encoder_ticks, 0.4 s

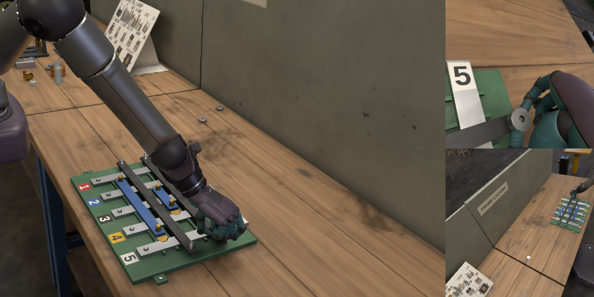R joints 68 62 32 101 46 -25 -66, 462 -365 35, 0 0 -100, 70 -71 1, 13, tips 17 26 107, 17 65 108, 7 45 63, -10 43 56, -22 42 51. Torso joints 769. Base. Camera -12 -1109 702, 48 75 -45, 86 -51 5
2827,2749,2410,3200,2574,1760,1300,13,17,26,107,17,65,108,7,45,63,-10,43,56,-22,42,51,769,0,0,2048

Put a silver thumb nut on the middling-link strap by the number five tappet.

2820,2743,2410,3203,2582,1758,1300,17,17,23,107,17,69,108,6,45,63,-10,43,56,-22,42,51,769,0,0,2048
